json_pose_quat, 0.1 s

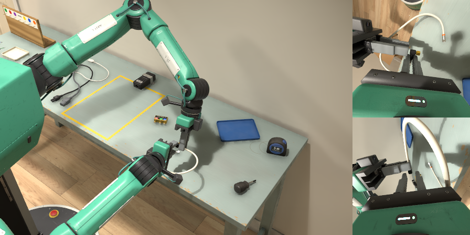R 548 314 931, -3 93 -36, -7 -36 -93, 24. L 574 339 929, -3 -36 -93, -3 93 -36, 8. Camera 991 -479 1836, -36 67 -65, 88 47 -1
{"right": {"position": [0.548, 0.314, 0.931], "rotation": [0.566, -0.824, 0.020, 0.031], "gripper": 0.024}, "left": {"position": [0.574, 0.339, 0.929], "rotation": [0.018, 0.014, -0.983, 0.183], "gripper": 0.008}}

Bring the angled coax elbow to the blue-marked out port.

{"right": {"position": [0.549, 0.316, 0.931], "rotation": [0.567, -0.823, 0.023, 0.027]}, "left": {"gripper": 0.000}}
